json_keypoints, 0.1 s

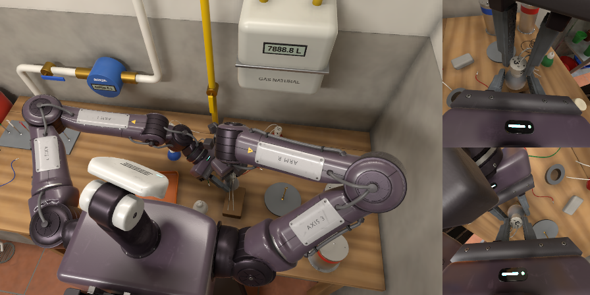R 327 -140 925, 4 4 -100, 75 -66 0, 26. L 328 -138 878, -29 -78 -56, -94 35 0, 48. Camera -97 -211 1756, 52 12 -85, 16 -99 -4
{"right": {"points": [322.5, -144.5, 1044.8, 310.0, -124.5, 924.9, 344.6, -154.7, 925.0]}, "left": {"points": [362.7, -44.9, 945.6, 296.5, -126.2, 877.9, 360.4, -149.9, 878.1]}}

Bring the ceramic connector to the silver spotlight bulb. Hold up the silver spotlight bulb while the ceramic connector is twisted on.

{"right": {"points": [321.8, -144.2, 1044.2, 319.9, -132.4, 924.4, 333.8, -146.9, 924.4]}, "left": {"points": [362.8, -45.1, 946.2, 301.6, -128.3, 878.6, 356.2, -148.3, 878.7]}}
